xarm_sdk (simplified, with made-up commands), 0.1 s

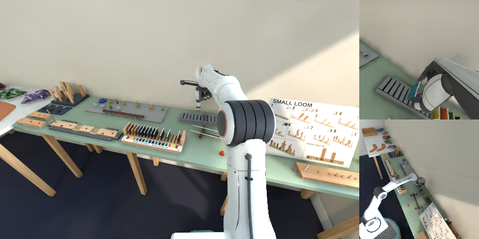R 823 20 132, 2 0 -100, 98 -21 2, 35, tips 21 27 177, 21 104 178, 9 62 101, -14 57 90, -30 56 81. Camera 28 155 643, 78 -1 -62, -1 -100 0
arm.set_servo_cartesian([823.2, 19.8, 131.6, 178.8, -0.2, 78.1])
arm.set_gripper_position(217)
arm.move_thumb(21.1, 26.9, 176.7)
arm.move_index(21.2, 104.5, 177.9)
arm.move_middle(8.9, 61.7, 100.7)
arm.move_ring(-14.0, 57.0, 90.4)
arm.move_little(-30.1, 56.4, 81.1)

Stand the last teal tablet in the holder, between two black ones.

arm.set_servo_cartesian([808.6, 39.5, 150.1, 179.2, 0.2, 77.9])
arm.set_gripper_position(124)
arm.move_thumb(21.2, 32.7, 175.8)
arm.move_index(21.4, 98.6, 176.9)
arm.move_middle(8.9, 61.7, 96.4)
arm.move_ring(-14.1, 57.0, 86.5)
arm.move_little(-30.1, 57.4, 78.2)
